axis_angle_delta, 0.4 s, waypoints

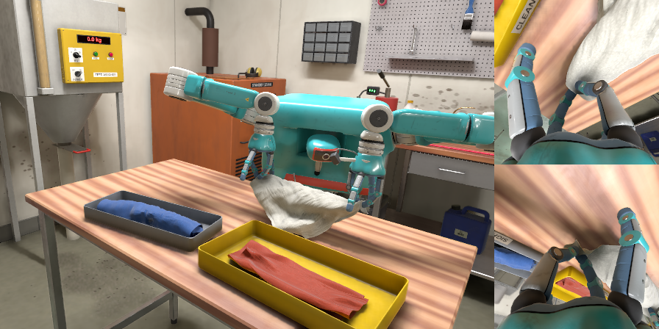R 333 -130 115, 13 -3 -99, 25 97 1, 0, tips 0 -3 122, 75 0 122, 0 6 123, -76 0 122. L 411 179 115, 13 -3 -99, -25 -97 0, 0, tips 0 6 122, 75 0 122, 0 -7 121, -76 0 121. Base. Camera 1304 235 450, -89 -37 -28, -39 92 4

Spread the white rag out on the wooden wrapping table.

right position: -4.8 1.2 -4.6; rotation: 0.16 0.99 -0.02 3.9; thumb: 0.0 2.2 -1.7; index: 0.0 0.0 0.0; middle: 0.0 -3.2 -2.8; ring: 0.0 0.0 0.0
left position: -4.9 1.3 -4.6; rotation: 0.21 0.98 0.00 3.7; gripper: 0.0; thumb: 0.0 -2.1 -1.6; index: 0.0 0.0 0.0; middle: 0.0 2.8 -2.4; ring: 0.0 0.0 0.0
base: 0.0 0.0 0.0
